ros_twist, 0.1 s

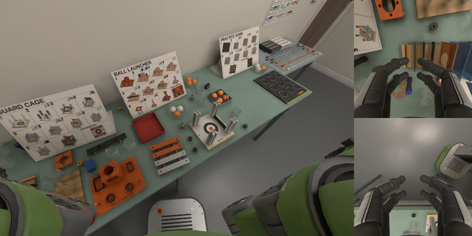R 228 -612 191, 0 0 -100, -47 88 0, 29, tips 19 -23 146, 18 23 147, -18 23 147, -18 -23 147. L 260 701 144, 0 -2 -100, -96 -29 0, 17, tips 18 16 147, 18 -16 147, -18 -17 147, -18 17 147. Base. Camera 104 -4 729, 58 -4 -81, -6 -100 0

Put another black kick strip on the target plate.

right_twist: {linear: {x: -0.003, y: 0.004, z: 0.003}, angular: {x: 0.00, y: 0.00, z: 0.00}}
right_gripper: {position: 0.030}
right_thumb: {thumb_x: 0.000, thumb_y: 0.000, thumb_z: 0.000}
right_index: {index_x: 0.000, index_y: 0.000, index_z: 0.000}
right_middle: {middle_x: 0.000, middle_y: 0.000, middle_z: 0.000}
right_ring: {ring_x: 0.000, ring_y: 0.000, ring_z: 0.000}
left_twist: {linear: {x: -0.030, y: 0.049, z: -0.057}, angular: {x: -0.02, y: -0.02, z: 0.13}}
left_gripper: {position: 0.017}
left_thumb: {thumb_x: 0.000, thumb_y: 0.000, thumb_z: 0.000}
left_index: {index_x: 0.000, index_y: 0.000, index_z: 0.000}
left_middle: {middle_x: 0.000, middle_y: 0.000, middle_z: 0.000}
left_ring: {ring_x: 0.000, ring_y: 0.000, ring_z: 0.000}
cmd_vel: {linear: {x: 0.000, y: 0.000}, angular: {z: 0.00}}
